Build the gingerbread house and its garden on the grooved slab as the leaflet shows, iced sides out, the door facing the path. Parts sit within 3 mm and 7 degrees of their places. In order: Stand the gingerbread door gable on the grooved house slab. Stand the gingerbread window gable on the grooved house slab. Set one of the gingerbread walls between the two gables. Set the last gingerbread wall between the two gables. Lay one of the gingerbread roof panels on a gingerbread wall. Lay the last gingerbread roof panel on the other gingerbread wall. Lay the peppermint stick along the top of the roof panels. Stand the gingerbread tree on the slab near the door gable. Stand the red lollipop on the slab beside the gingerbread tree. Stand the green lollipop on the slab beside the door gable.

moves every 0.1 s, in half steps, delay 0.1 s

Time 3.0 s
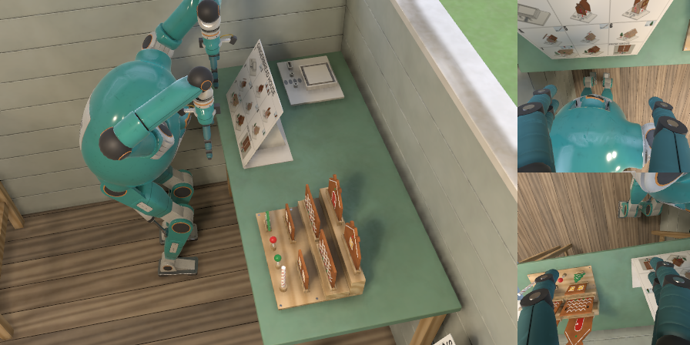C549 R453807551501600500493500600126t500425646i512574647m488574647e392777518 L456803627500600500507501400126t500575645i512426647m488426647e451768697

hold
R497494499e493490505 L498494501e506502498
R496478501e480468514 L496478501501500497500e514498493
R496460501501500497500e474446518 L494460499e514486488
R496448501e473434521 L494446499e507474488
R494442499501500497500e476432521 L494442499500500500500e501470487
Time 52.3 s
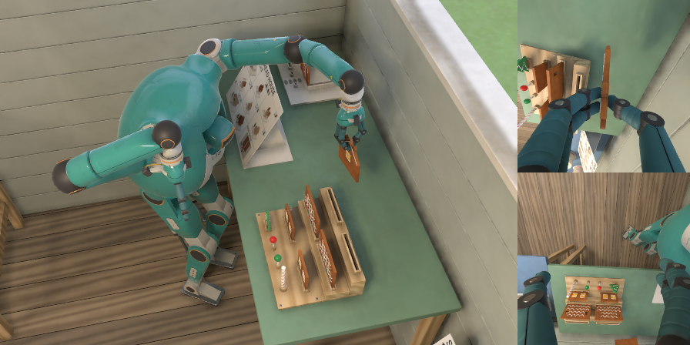C549 R437798488500600500472500596126t500416640i512583641m488583641e369771484 L565824554505599486593500536002t500511644i512492646m488492646e526783625

L505500511501506497500
L510500522504516495500
L514502534506524491500
L517502542506528491500
L519500550508532490500
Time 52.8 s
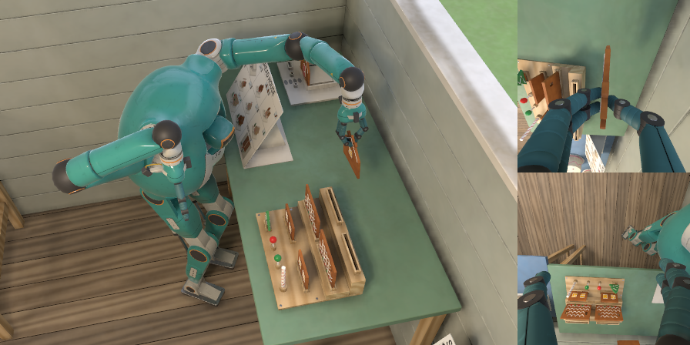C549 R436798488500600500472500596126t500416640i512583641m488583641e369771484 L568824561509599488598494520002t500511644i512492646m488492646e528782632

L518502551509534489500
L516502552510534490500
L517502554510534490500
L516502555512534492500
L514502556512534492500
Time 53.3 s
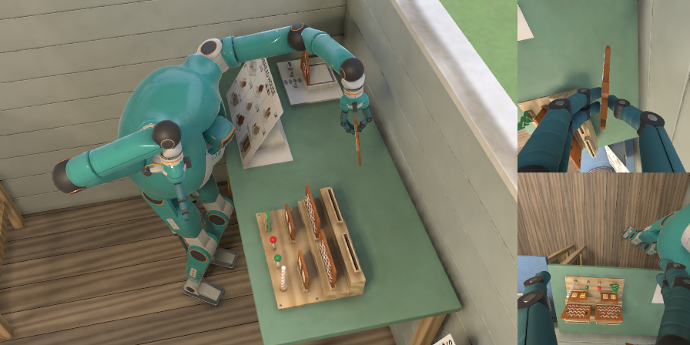C549 R436798488500600500472500596126t500416640i512583641m488583641e369771484 L573825575515599494598484487002t500511644i512492646m488492646e530782644

L513502559510534493500
L513502559511534495500
L511504558514534495500
L509504559514534495500
L509502562512534497500
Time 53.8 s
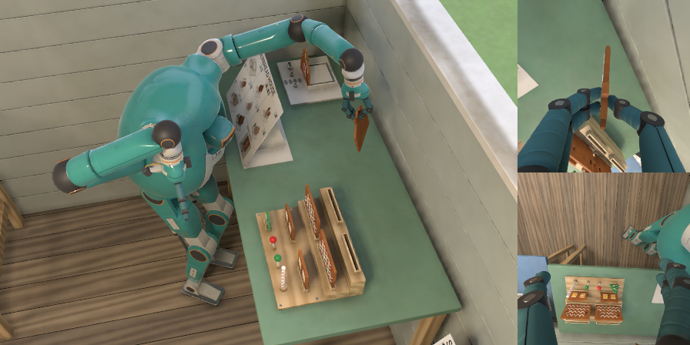C549 R436798488500600500472500596126t500416640i512583641m488583641e369771484 L577825592519598499587483454002t500511644i512492646m488492646e530783657

L509502562513534498500
L507504563513534498500
L504504565513534498500
L501504565514534500500
L499504566514534500500
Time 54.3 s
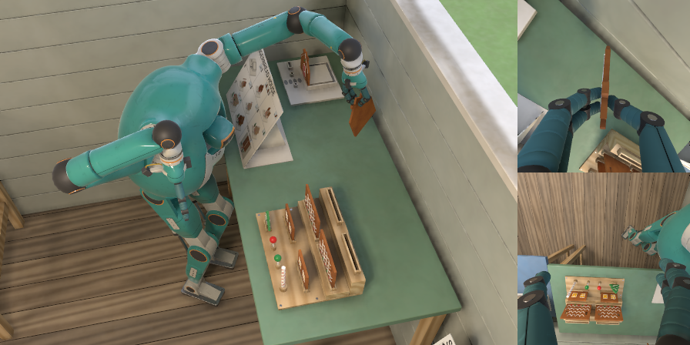C549 R436798489500600500472500596126t500416640i512583641m488583641e369771484 L578826609521598504567489426002t500511644i512492646m488492646e528783670

L496506566514534503500
L492506566514534503500
L490506567512534504500
L490506567512534504500
L489506566513534505500
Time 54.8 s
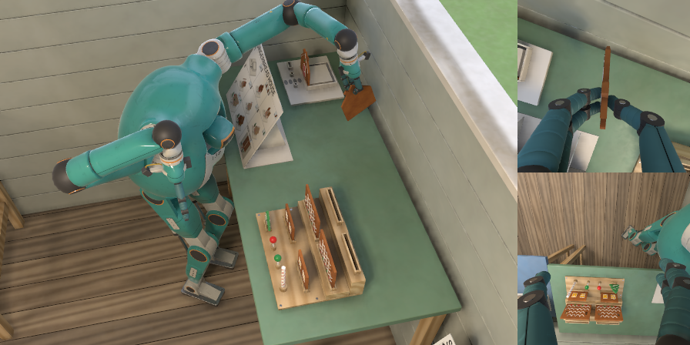C549 R436798489500600500472500596126t500416640i512583641m488583641e369771484 L576828628521597509539500408002t500511644i512492646m488492646e523784684

L486506565513534505500t500479489i500519490
L488506567512534507500
L489506566512534507500e472498544
L491506564512534507500e471494539
L494506565511534509500
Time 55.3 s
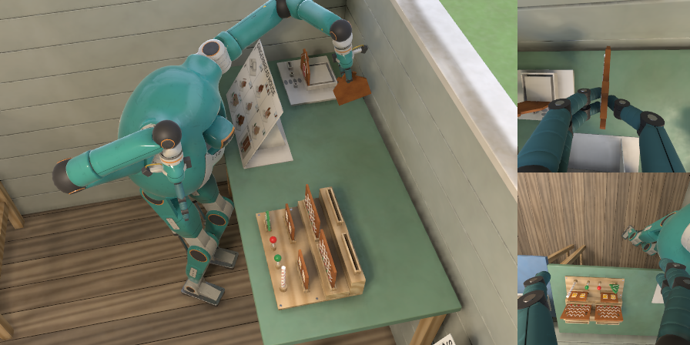C549 R436798489500600500472500596126t500416640i512583641m488583641e369772484 L573830646519597514507513401002t500511644i512492646m488492646e516784696

L496506566511534509500
L499510566510534510500
L501508565508534509500
L501508565508534509500
L504508565510534510500
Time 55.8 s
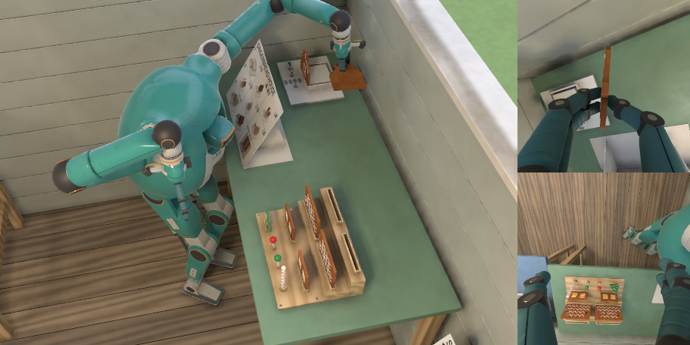C549 R437798489500600500472500596126t500416640i512583641m488583641e369771484 L573832664515597517474521406002t500511644i512492646m488492646e510785705

L505508564508534512500
L507508563506536513500
L507508563505536511500
L506508562505534511500
L503506561505534511500
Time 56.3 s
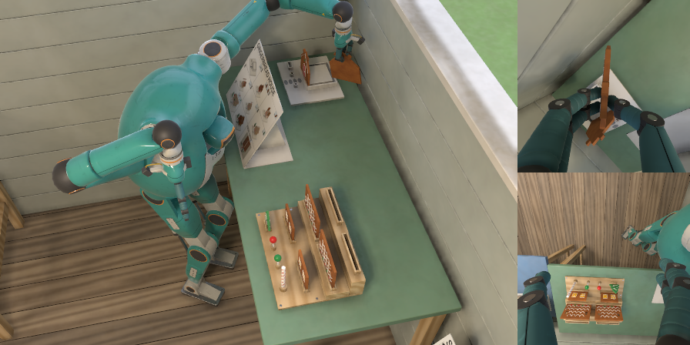C549 R436798489500600500472500596126t500416640i512583641m488583641e369771484 L575835682510598518442521421002t500511644i512492646m488492646e505786709

L500506560505534511500
L497506560503534512500
L493506561502536513500
L489506558502536513500
L486508558502534513500
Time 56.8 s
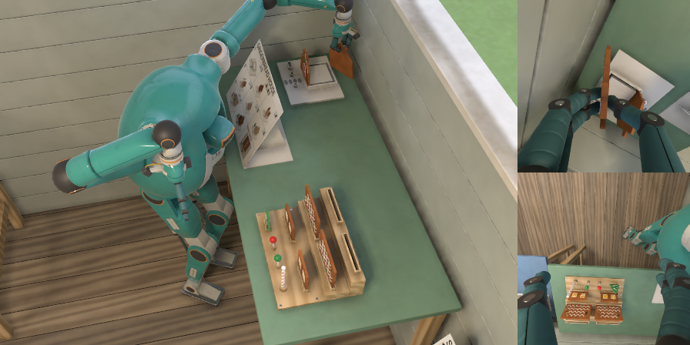C549 R436798489500600500472500596126t500416640i512583641m488583641e369771484 L573836699504598518418514445002t500511644i512492646m488492646e501787713

L486510553501534512500
L485514549499534513500
L485518542499534513500
L488522535498534511500
L490528531497530509500
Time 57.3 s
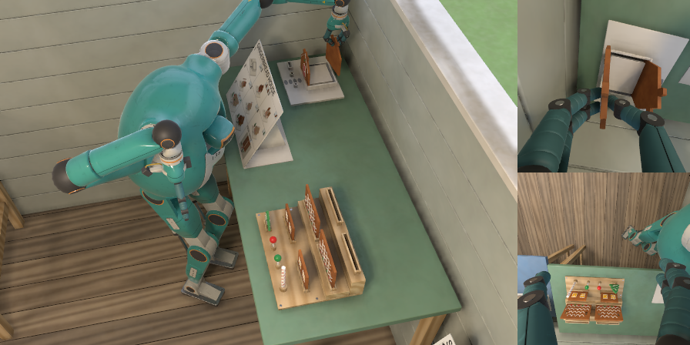C549 R436798489500600500472500596126t500416640i512583641m488583641e369771484 L569841711498599517403502474002t500511644i512492646m488492646e497788716

L492538520497518507500
L497542509
L499528503
hold
hold
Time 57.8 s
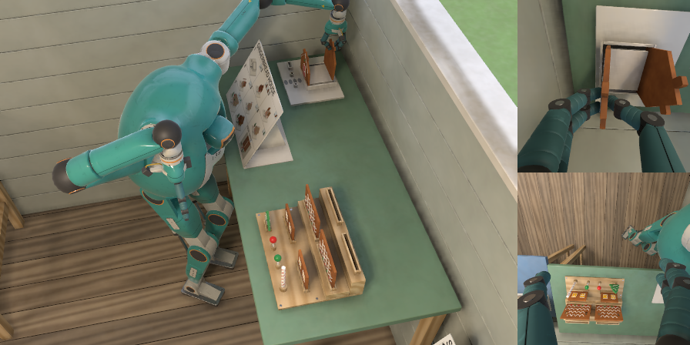C549 R437798489500600500472500596126t500416640i512583641m488583641e369771484 L568849714496599516402499482002t500511644i512492646m488492646e497789717

hold
hold
L500502500501500497500
L503504501503500493500
L503506501503502493500
L501508502501502494500
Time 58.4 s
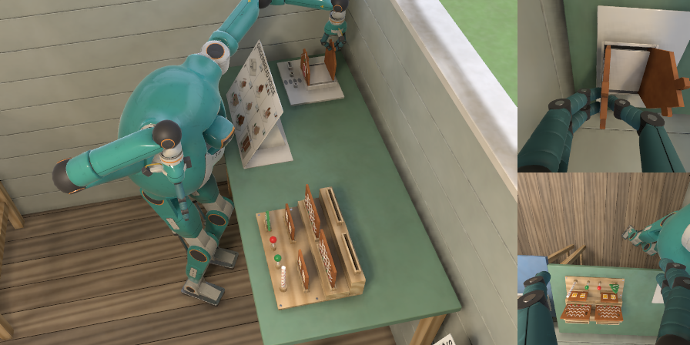C549 R436798489500600500472500596126t500416640i512583641m488583641e369771484 L569849714499599517402502482002t500511644i512492646m488492646e495789717

L500512500
L500512500
L502514499
L500520500
L500520500
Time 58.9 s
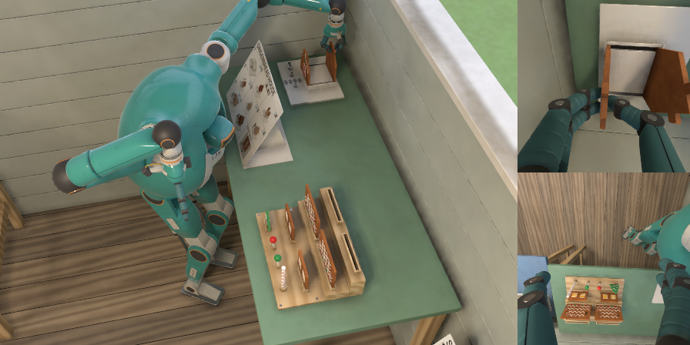C549 R436798488500600500472500596126t500416640i512583641m488583641e369771484 L569853714501599517402504483002t500511644i512492646m488492646e495789718

L500518500
L500510500
L500504500
hold
hold
